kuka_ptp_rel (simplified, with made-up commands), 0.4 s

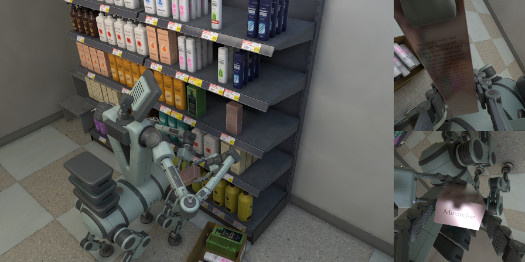R joints -50 58 54 123 -54 112 56, 203 -330 692, -35 71 -61, -65 -65 -39, 84. L joints 51 -4 -80 98 -82 78 -2, 171 -243 621, -73 -33 -60, -68 25 68, 43. Torso joints 150. Camera -718 -1210 1856, 60 56 -58, 66 -75 -4

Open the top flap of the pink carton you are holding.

R: PTP_REL {A1 0.46, A2 0.58, A3 3.31, A4 -1.22, A5 2.60, A6 3.06, A7 1.24}
L: GRIP(34.2)
